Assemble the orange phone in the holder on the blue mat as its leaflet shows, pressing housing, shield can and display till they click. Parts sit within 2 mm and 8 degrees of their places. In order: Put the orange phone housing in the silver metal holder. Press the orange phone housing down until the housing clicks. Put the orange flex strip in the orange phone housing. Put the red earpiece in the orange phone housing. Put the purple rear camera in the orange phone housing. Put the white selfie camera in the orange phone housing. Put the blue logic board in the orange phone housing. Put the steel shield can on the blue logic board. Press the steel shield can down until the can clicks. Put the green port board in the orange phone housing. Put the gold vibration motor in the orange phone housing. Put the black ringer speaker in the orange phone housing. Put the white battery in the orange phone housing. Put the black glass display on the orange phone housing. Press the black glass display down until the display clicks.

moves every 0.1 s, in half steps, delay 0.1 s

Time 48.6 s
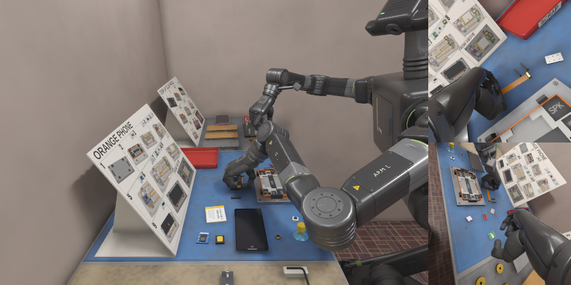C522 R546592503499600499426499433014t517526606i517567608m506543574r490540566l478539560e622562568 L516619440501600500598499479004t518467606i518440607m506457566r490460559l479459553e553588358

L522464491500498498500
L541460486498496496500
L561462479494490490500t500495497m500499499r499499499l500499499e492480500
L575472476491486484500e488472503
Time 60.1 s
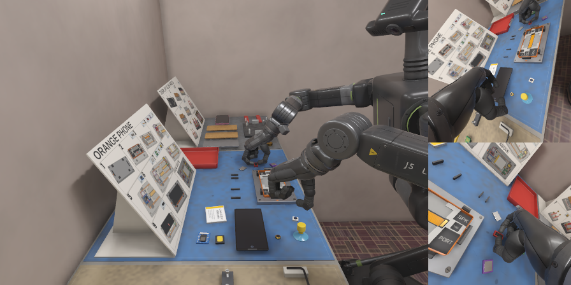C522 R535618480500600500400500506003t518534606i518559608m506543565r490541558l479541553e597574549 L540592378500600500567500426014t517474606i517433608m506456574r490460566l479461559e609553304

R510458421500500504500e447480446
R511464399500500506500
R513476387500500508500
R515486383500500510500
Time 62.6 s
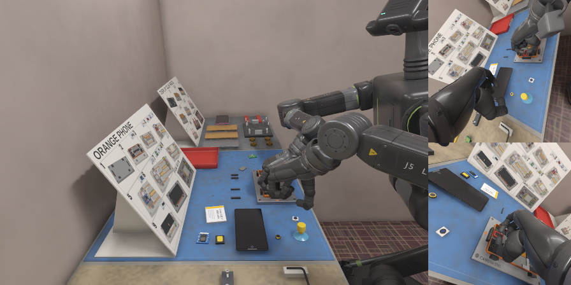C522 R541614425490599497401490507003t518534606i518558608m506544563r490542556l478542551e574575505 L540592378500600500567500426014t517474606i517433608m506456574r490460566l479461559e609553304

R502502500
R502502500
hold
R504500500
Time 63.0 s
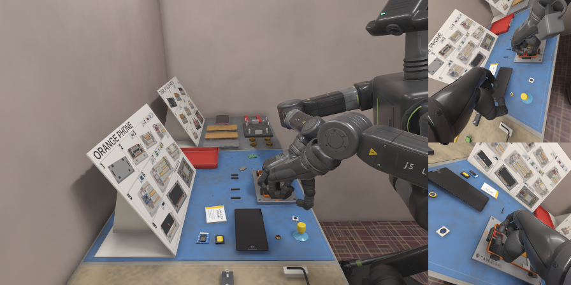C522 R541614425490599497401490507003t517534606i518558608m506544563r490542556l478542551e574576504 L540592378500600500567500426014t517474606i517433608m506456574r490460566l479461559e609553304

hold
hold
R504498502498500498500
R504498502498500490500e496484500
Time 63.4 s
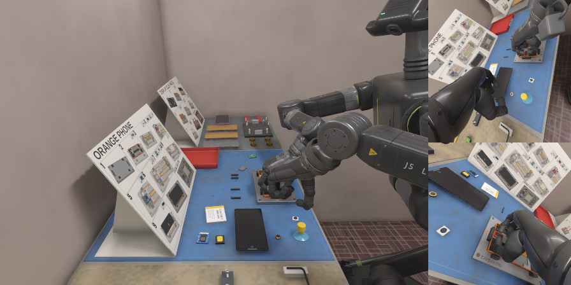C522 R541615425490599497401490507003t517534606i518559608m506544563r490542556l478542551e574576504 L540592378500600500567500426014t517474606i517433608m506456574r490460566l479461559e609553304

R502496500499500484500t501505498i501495497r500501500e494468500
R500496500499500486500t500501499i500498499
R502496500t500499500i500501500r500499500
Rt500498500r500499500
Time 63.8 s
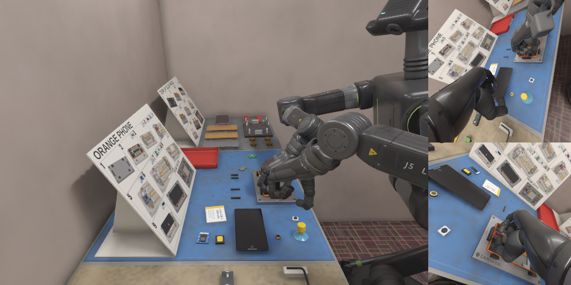C522 R541614425498600496400498507003t517534606i518559608m506544563r490543556l478542551e573572505 L540592378500600500567500426014t517474606i517433608m506456574r490460566l479461559e609552304

Ri500502500
Rt500499500i500502500m500500501r500500501l500500501
Rm500499505r500499504
Rt500501500m500498507l501498505
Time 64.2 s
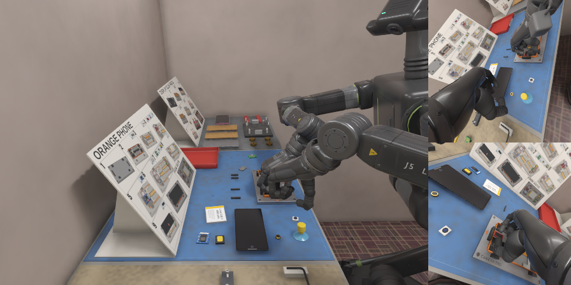C522 R541615425498600496400499507006t517532606i518561608m506544563r490542557l478542552e573572505 L540592378500600500567500426014t517474606i517433608m506456574r490460566l479461559e609552304

R500498502m500499507r500499507l500499504
Rm500500506
R500498502m500501504l500500502
Ri500500499r500500502
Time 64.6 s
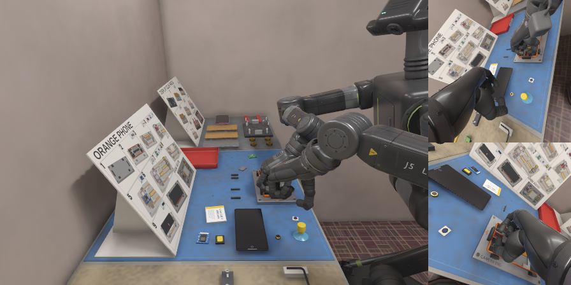C522 R541615425498600496400499507005t517533606i518561608m506543571r491540563l478540556e573572505 L540592378500600500567500426014t517474606i517433608m506456574r490460566l479461559e609552304

Rl500500502
hold
R502492506t500494501i499506500l500500501
R505482516m500500501l501499502
R510474538500496500500
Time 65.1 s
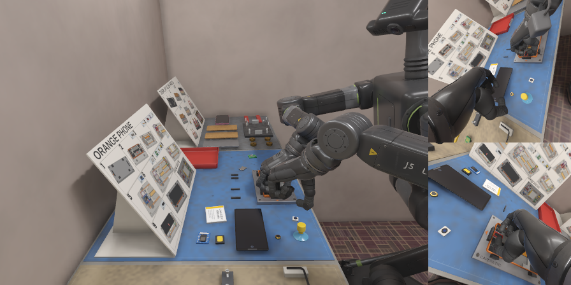C522 R541614425498600496400499507006t517532606i518562607m506543574r491540565l478540558e573572505 L540592378500600500567500426014t517474606i517433608m506456574r490460566l479461559e609552304

R515474567502488500500t500498499r500500501e513482569
R518480591502480500500e525482601
R521486605502476500500e540486616
R523492609502472498500e554492622
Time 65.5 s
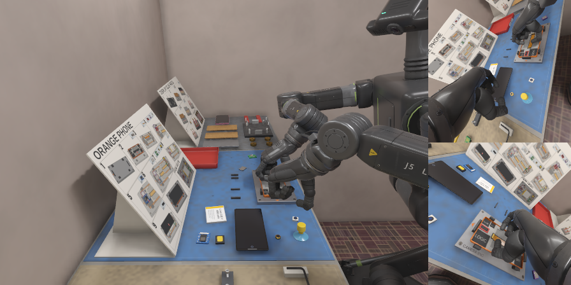C522 R543610437498600497400498500013t517527606i517567608m506543574r491540566l479539560e576569518 L540592378500600500567500426014t517474606i517433608m506456574r490460566l479461559e608552304

R525496609504470498500e566490617
R523500607504470498500e577492612
R523504609504472500500e589494608
R523510601502474500500e591496594
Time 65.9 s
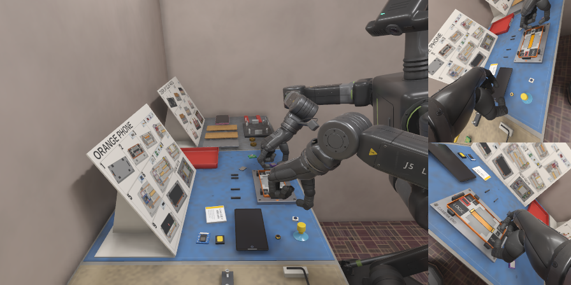C522 R547609459500600499402499480013t517527606i517567608m506543574r491540566l479539560e589567542 L540592378500600500567500426014t517474606i517433608m506456574r490460566l479461559e609553304

R520514589502478500500e584498576
R515516567502486498500e567498555
R510516546500494498500
R505512526500498500500
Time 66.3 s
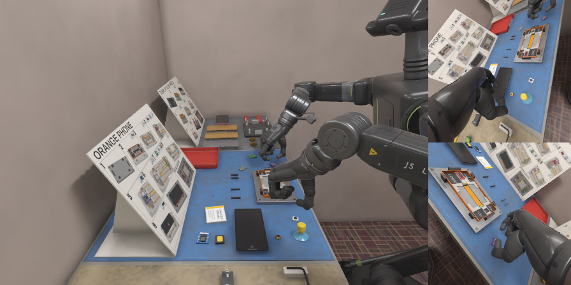C522 R551612476500600500406500466013t517527606i517567608m506543574r491540566l479539560e605567558 L540592378500600500567500426014t517474606i517433608m506456574r490460566l479461559e609553304

R503506512
hold
hold
hold
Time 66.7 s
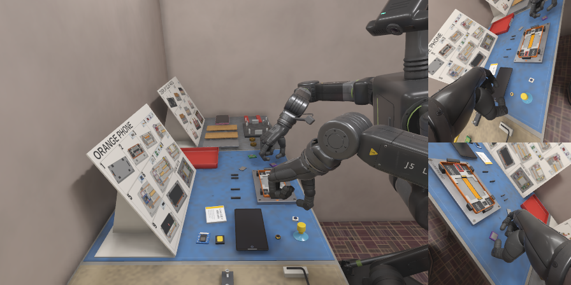C522 R551614480500600500406500465013t517527606i517567608m506543574r491540566l479539560e609567560 L540592378500600500567500426014t517474606i517433608m506456574r490460566l479461559e609552304

R502504502
R502510502
R502516502
R502516500
R502514500
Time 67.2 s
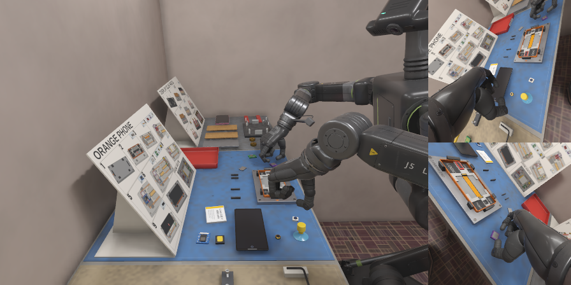C522 R551616480500600500406500465013t517527606i517567608m506543574r491540566l479539560e609568560 L540592378500600500567500426014t517474606i517433608m506456574r490460566l479461559e609552304

R500512500
R500508502
R502504502
hold
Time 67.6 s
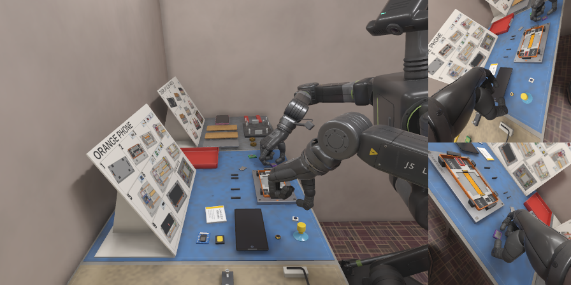C522 R551619480500600500406500465013t517527606i517567608m506543574r491540566l479539560e609570560 L540592378500600500567500426014t517474606i517433608m506456574r490460566l479461559e609552304

hold
Rt500502500i500497500
Rt500504500i500495500
hold
Rt500504500i501495500
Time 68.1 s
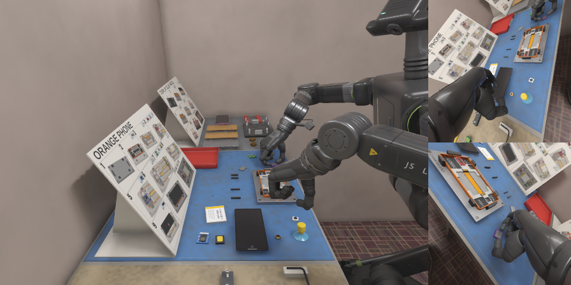C522 R551619480500600500406500465011t517528606i518565608m506543574r491540566l479539560e609570560 L540592378500600500567500426014t517474606i517433608m506456574r490460566l479461559e609552304

Rt500501500i501495500
Rt500499500i500498499m500500499l500500499
Rt500502498i500496497m500500497r499500498l500500498
Rt501505498i501495497r500500497l500500497
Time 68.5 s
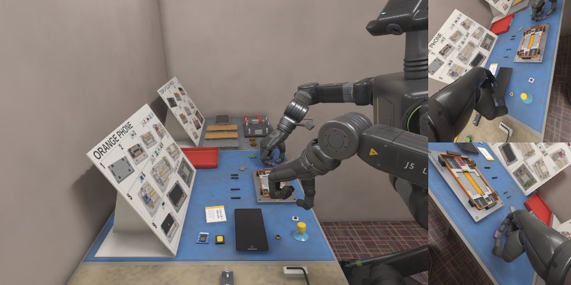C522 R551619480500600500406500465008t517529606i518562608m506543574r491540566l479539560e609570560 L540592378500600500567500426014t517474606i517433608m506456574r490460566l479461559e609552304

Rm500500497l501500497
Rt500506498i501493498m500500497r500500497
Ri501493497m500500497r500500497l501501498
Rm500500497l500500498
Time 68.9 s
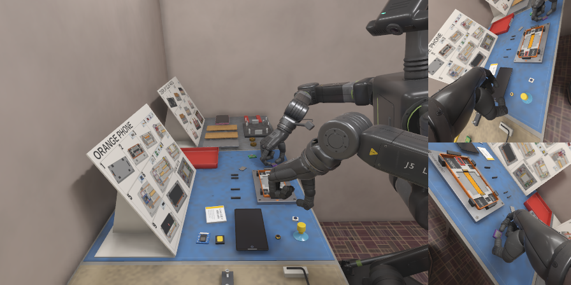C522 R551619480500600500406500465008t518530606i518562608m507544570r491540563l479539557e609570560 L540592378500600500567500426014t517474606i517433608m506456574r490460566l479461559e609552304

Rm500500497r500500497l500500498
Rm500500497l500500498
R500494500m500500497r500500497l500501498
R500484496
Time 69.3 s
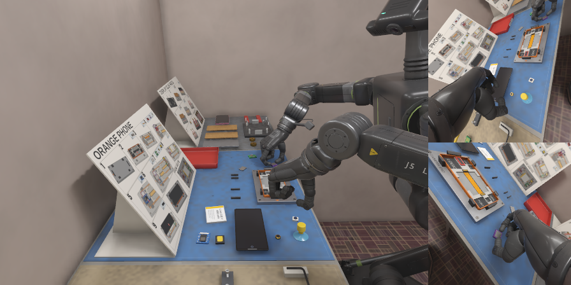C522 R551619480500600500406500465008t517530607i518562608m507544567r491540560l479540554e609570560 L540592378500600500567500426014t517474606i517433608m506456574r490460566l479461559e609552304

R495470482500494500500t501506497m500501498r500501498l500501498
R488460461498486500500
R481460439496474498500
R478468425496460498500m500501499r499501499l500501499
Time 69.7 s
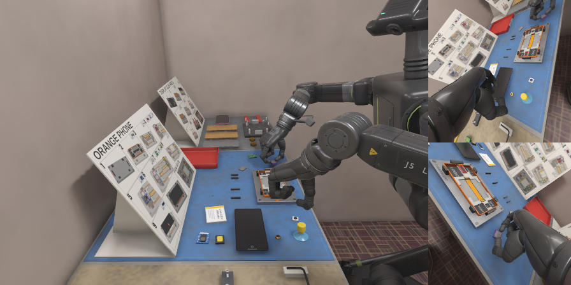C522 R550614476500600500408500461008t518530607i518562608m507544564r491540557l479541552e606568558 L540592378500600500567500426014t517474606i517433608m506456574r490460566l479461559e609552304

R478476421494452496500e448484458
R476482421494446496500
R476488423494444496500t500506497r500502499
R476492423494444496500
